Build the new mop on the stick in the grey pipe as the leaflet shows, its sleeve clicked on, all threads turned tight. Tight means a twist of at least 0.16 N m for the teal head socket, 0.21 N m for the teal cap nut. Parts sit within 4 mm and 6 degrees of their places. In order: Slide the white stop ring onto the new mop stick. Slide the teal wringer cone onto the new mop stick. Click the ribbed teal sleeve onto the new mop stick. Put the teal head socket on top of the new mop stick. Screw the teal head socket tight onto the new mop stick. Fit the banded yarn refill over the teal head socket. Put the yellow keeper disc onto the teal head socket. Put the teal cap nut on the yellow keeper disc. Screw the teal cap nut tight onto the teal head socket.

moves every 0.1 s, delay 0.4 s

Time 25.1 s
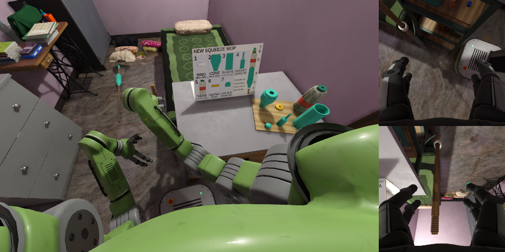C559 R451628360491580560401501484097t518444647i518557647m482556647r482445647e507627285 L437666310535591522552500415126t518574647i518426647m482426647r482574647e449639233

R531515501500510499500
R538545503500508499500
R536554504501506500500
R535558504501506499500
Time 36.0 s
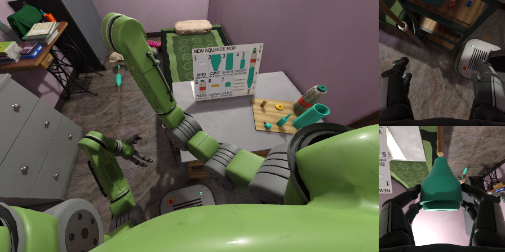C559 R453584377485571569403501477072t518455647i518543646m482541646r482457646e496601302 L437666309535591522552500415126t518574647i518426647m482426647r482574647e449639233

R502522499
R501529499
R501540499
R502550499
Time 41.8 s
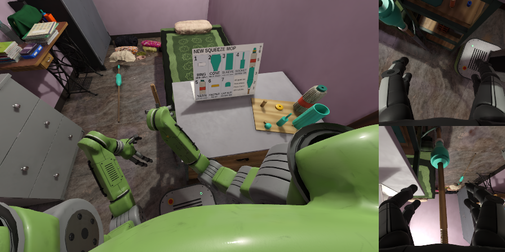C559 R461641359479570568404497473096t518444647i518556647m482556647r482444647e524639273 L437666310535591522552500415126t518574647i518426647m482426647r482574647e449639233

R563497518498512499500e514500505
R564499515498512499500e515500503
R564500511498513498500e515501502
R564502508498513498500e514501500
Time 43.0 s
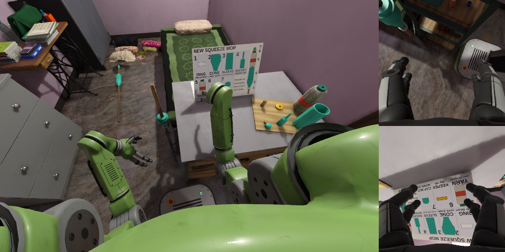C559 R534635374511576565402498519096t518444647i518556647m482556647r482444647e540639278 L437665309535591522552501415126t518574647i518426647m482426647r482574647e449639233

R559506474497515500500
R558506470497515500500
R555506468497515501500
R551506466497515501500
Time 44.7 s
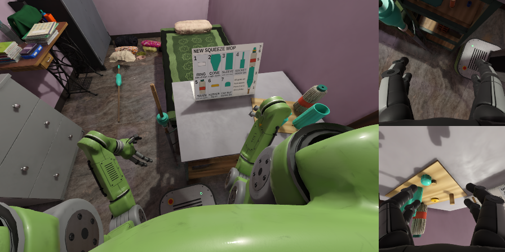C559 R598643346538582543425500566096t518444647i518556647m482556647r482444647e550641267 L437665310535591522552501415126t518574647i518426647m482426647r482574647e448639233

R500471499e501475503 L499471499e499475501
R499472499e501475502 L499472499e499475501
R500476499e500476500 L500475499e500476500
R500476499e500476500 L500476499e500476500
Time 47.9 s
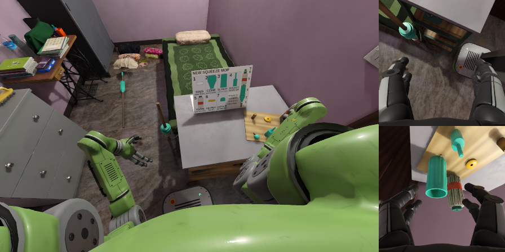C559 R648652344549582528450500587090t518447647i518553647m482553647r482447647e567638279 L437666310535591522552501415126t518574647i518426647m482426647r482574647e448638233

hold
hold
hold
R498499499
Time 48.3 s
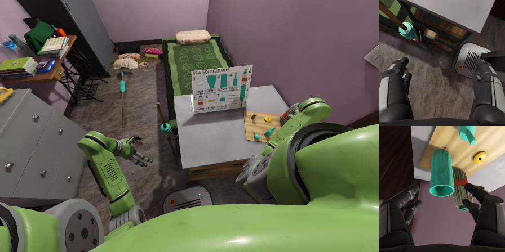C559 R653653344550582527453500588090t518447647i518553647m482553647r482447647e571636280 L437665310535591522552501415126t518574647i518426647m482426647r482574647e448638233

hold
R498498498
hold
hold
hold
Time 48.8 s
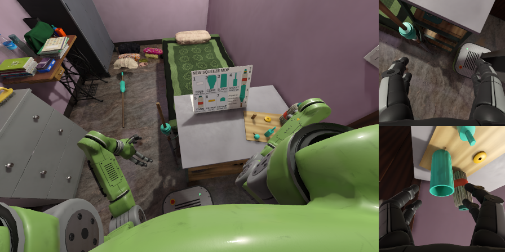C559 R652653344551582527453500588090t518447647i518553647m482553647r482447647e571637280 L437665310535591522552501415126t518574647i518426647m482426647r482574647e448638233

R504508502
R509516504
R512521505
R512520505501500499500
R511520505
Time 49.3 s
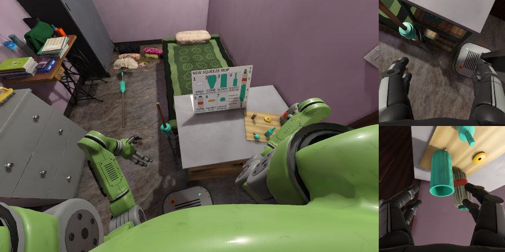C559 R652653344551582527453500588090t518447647i518553647m482553647r482447647e570637280 L437665310535591522552501415126t518574647i518426647m482426647r482574647e448638233

R511517505t500504500i500498500m500497500r500502500
R509516504t500506500i500496500m500495500r500504500
R508512504
R504508502i500495500m500495500r500505500
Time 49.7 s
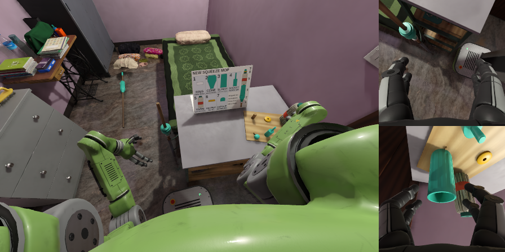C559 R657661346551582527453500588090t518447647i518553647m482553647r482447647e572637281 L437665310535591522552501415126t518574647i518426647m482426647r482574647e448638233

Ri500495500m500495500r500505500
Ri500495500m500495500
Rt500502500i500495500m500495500r500505500
Rt500503500i500495500m500495500r500505500
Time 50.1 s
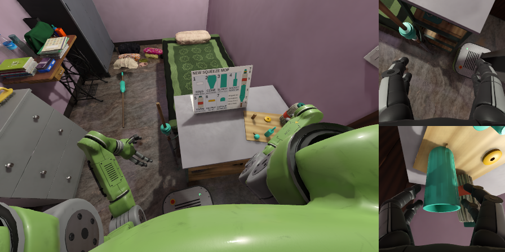C559 R661668348551582527453500588082t518452647i518550647m482549647r482450647e573636282 L437665309535591522553501415126t518574647i518426647m482426647r482574647e448638233

Rt500503500i500495500m500495500r500505500
R500499499t500504500i500495500m500495500r500505500
Rt500504500i500495500m500495500r500505500
Rt500505500i500495500m500495500r500505500
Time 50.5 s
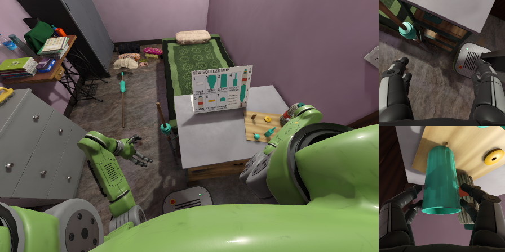C559 R661668349551582527453500588077t518453647i518545647m482544647r482454647e573636282 L437665309535591522552501415126t518574647i518426647m482426647r482574647e448638233

Rt500501500i500500499m500495500r500500499
Rt500507499i500490498m500490498r500510498
Rt500523495i500467491m500468491r500533491
R499496499t500538488i500449479m500451478r500551479
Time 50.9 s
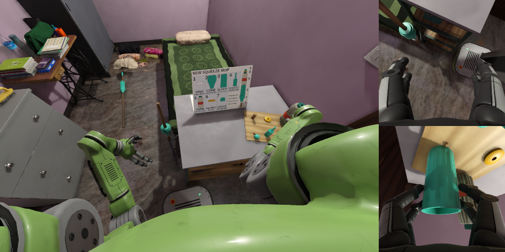C559 R661668349551582527453500588066t518458647i518540647m482538647r482461647e574636282 L437665310535591522552501415126t518574647i518426647m482426647r482574647e448638233

R499485499t500541485i500445474m500447473r500555474
R497471500500499500500m500448474
R489457506500497500500t499540486r500553475
R478451512500494500500i500445474
R466452520500491500500
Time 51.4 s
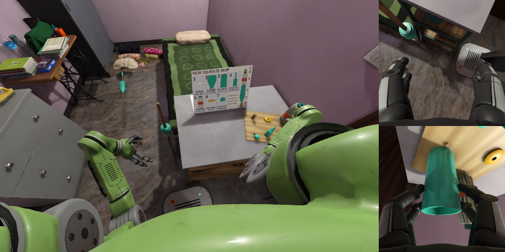C559 R661668349551582527453500588061t519460646i518537646m482534646r482464646e574636282 L437665309535591522553501415126t518574647i518426647m482426647r482574647e448638233

R458456525500489500500
R455459527500488500500
R454459528500487500500
R455460528500487500500
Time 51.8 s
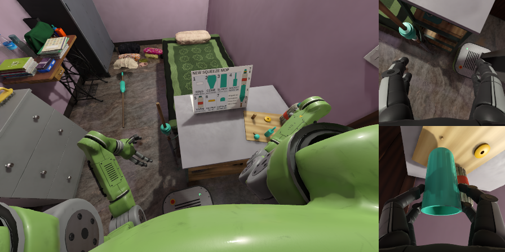C559 R657654351550581529450500586060t519461646i518537646m482534646r482464646e574634284 L437665309535591522552501415126t518574647i518426647m482426647r482574647e448638233

R454459528500487500500
R453461526500488501500
R450463524500487501500
R446468521500487500500
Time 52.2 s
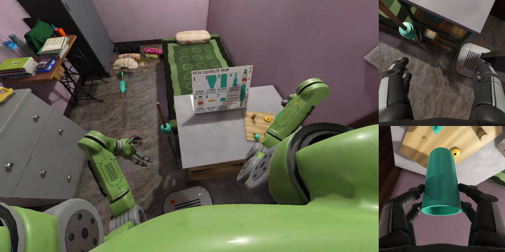C559 R640637362545581537436500577060t519461646i518537646m482534646r482464646e572630290 L437665309535591522552501415126t518574647i518426647m482426647r482574647e448638233

R442473517500486500500
R438481511500487500500
R436487505500487501500
R435493501500487501500
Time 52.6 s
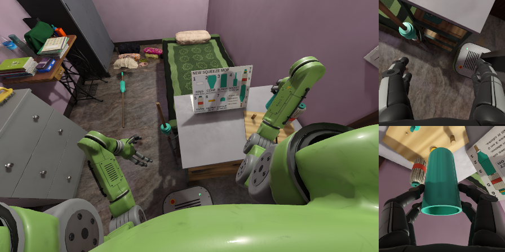C559 R621621374538581544424500565060t519461646i518537646m482534646r482464646e569624298 L437665309535591522552501415126t518574647i518426647m482426647r482574647e448638233

R434497498500487500500
R434500497500488500500
R434500497500488501500
R435500497500487501500
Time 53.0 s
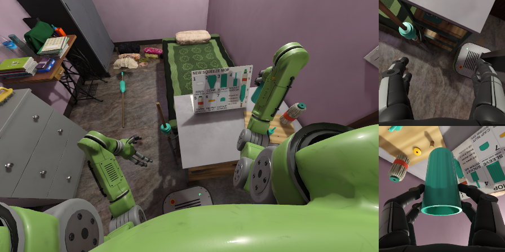C559 R596613379529581550413501550060t519461646i518537646m482534646r482464646e561621301 L437665309535591522553501415126t518574647i518426647m482426647r482574647e449638233

R434500497500487500500
R434500497500488500500
R434499497500488501500
R435500497500487501500
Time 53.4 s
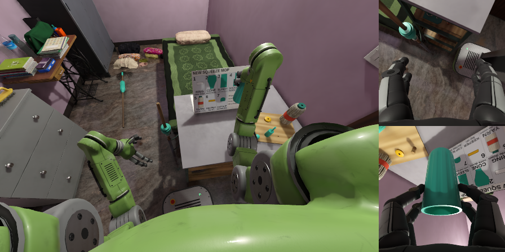C559 R569613379520581555406501534060t519461646i518537646m482534646r482464646e550622299 L437665309535591522552501415126t518574647i518426647m482426647r482574647e449638233

R435500498500487501500
R435500498500487500500
R435499497500488500500e476495501
R435499497500488501500e476494501
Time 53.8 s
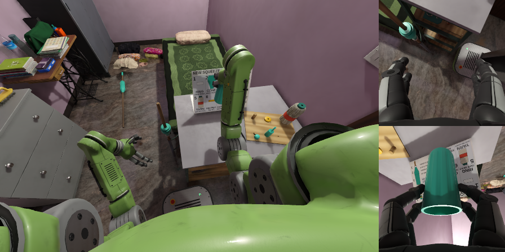C559 R542613379511581557402501517060t519461646i518537646m482534646r482465646e540623297 L437666309535591522552501415126t518574647i518426647m482426647r482574647e449638233

R435499497500488501500
R436500497500487501500
R436499497500487501500
R436499498500487501500
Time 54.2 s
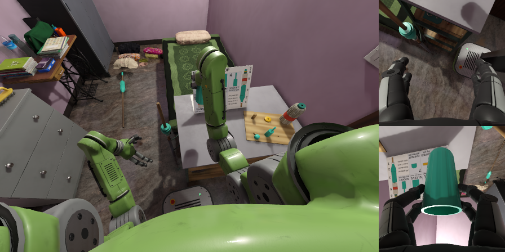C559 R515613378501581558400501500060t519461646i518537646m482534646r482465646e530622297 L437666309535591522553500415126t518574647i518426647m482426647r482574647e449638233

R436499498500488500500
R437499498501488500500
R441499497501488501500
R454499498500491501500
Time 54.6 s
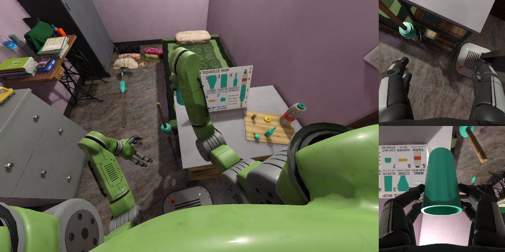C559 R488614378491582557402501483060t519461646i518537646m482534646r482465646e520620298 L437666309535591522553501415126t518574647i518426647m482426647r482574647e449638233

R469499499500493501500
R485499499
hold
hold
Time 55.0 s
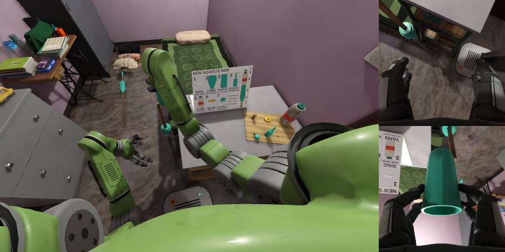C559 R464614377483582555405502468060t519461646i518537646m482534646r482465646e508616300 L437666309535591522553501415126t518574647i518426647m482426647r482574647e449638233

L501499499
hold
hold
R502499500
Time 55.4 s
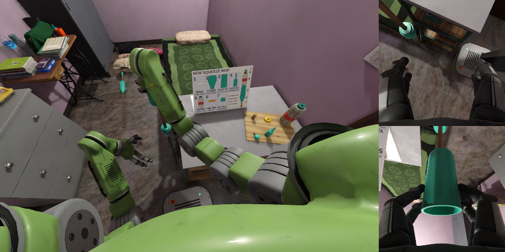C559 R452614377478582553408501461060t519461646i518537646m482534646r482465646e505614300 L437666309535591522553500415126t518574647i518426647m482426647r482574647e449638233

R503499500
hold
hold
hold
R501512499
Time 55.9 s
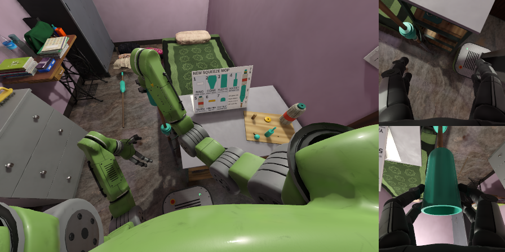C559 R453614377478582553408501461060t519461646i518537646m482534646r482465646e505614301 L437666309535591522553500415126t518574647i518426647m482426647r482574647e449638233

R501527500
R502544500499500500500i501445474m501448474r501552475
R502551500499500500500
R502556500499500499500i501445474m501448474r501552475
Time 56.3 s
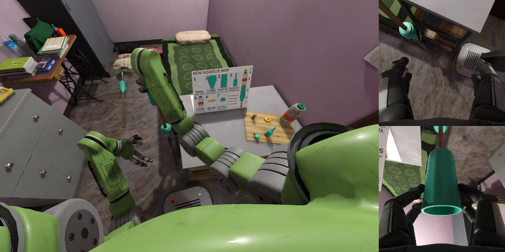C559 R453614377478582553408501461060t519461646i518537646m482534646r482465646e505614301 L437666309535591522552500415126t518574647i518426647m482426647r482574647e449638233

R502556500499500499500i501445474m501448474r501552475
R501557499i501445474m501448474r501552475
R501557499499500500500i501445474m501448474r501552475
R501557500i501445474m501448474r501552475
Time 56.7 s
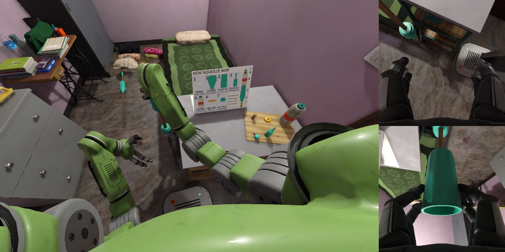C559 R453627377478582552408500461060t519461646i518537646m482534646r482464646e509622297 L437666309535591522552500415126t518574647i518426647m482426647r482574647e449638233

R502557500499500500500i501445474m501448474r501552475
R502556500i501445474m501448474r501552475
R502554500499500499500i501445474m501448474r501552475
R501545500i501445474m501448474r501552475
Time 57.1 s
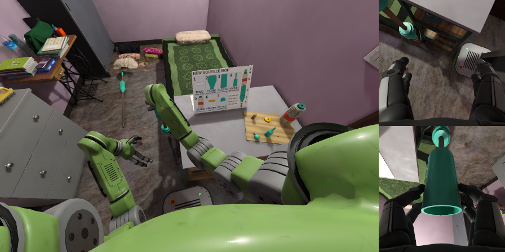C559 R453653378479584551408501461060t519461646i518537646m482534646r482464646e513630292 L437666309535591522553501415126t518574647i518426647m482426647r482574647e449638233

R501533500i501445474m501448474r501552475
R501523500i501445474m501448474r501552475
R501518499i501445474m501448474r501552475
R501514499i501445474m501448474r502552475
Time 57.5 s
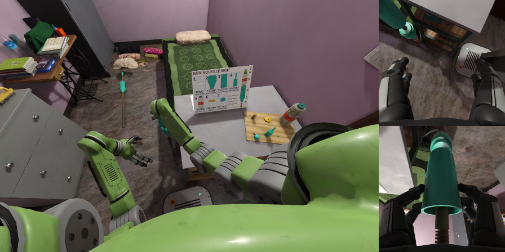C559 R453677378480585549408501461060t519461646i518537646m482534646r482464646e516634289 L437666309535591522553501415126t518574647i518426647m482426647r482574647e449638233

R501512499i502445474m502448474r502552475
R501511499i502445474m502448474r502552475
R501511499i502445474m502448474r502552475
R503515498i502445474m502448474r502552475
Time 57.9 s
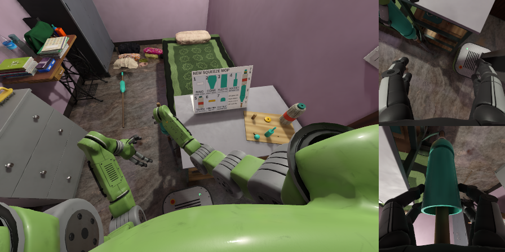C559 R453689378480585549408501461060t519461646i518537646m482534646r482464646e516634289 L437666309535591522553501415126t518574647i518426647m482426647r482574647e449638233

R503519498i502445475m502448474r502552475
hold
R504518497
hold
